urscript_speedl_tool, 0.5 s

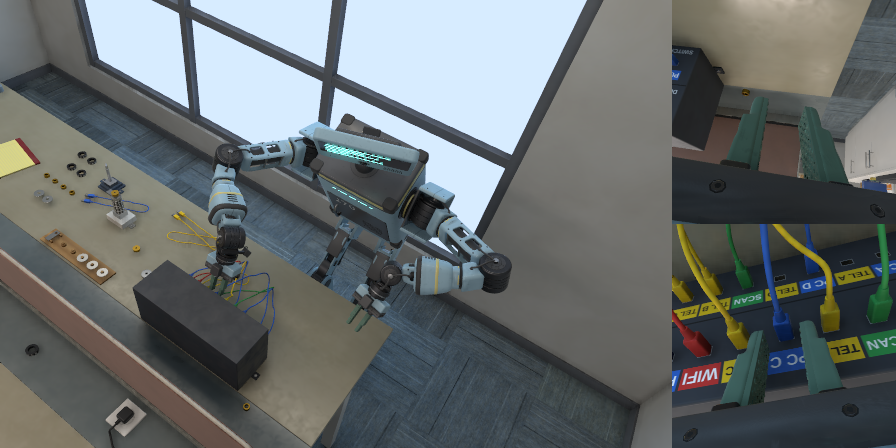R -225 1407 984, -22 92 -31, 83 1 -55, 27. L 230 1373 863, -46 77 -44, 70 0 -72, 27. Base. Camera 1568, 9 72 68, 99 -12 0

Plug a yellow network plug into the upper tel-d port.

speedl(in_tool([0.014, 0.006, -0.073, -0.18, -0.03, -0.41]), a=5) # right
rq_move(193) # right
speedl(in_tool([0.000, 0.000, 0.000, 0.00, 0.00, 0.00]), a=5) # left
rq_move(193) # left
set_base([0.000, 0.000, 0.000])
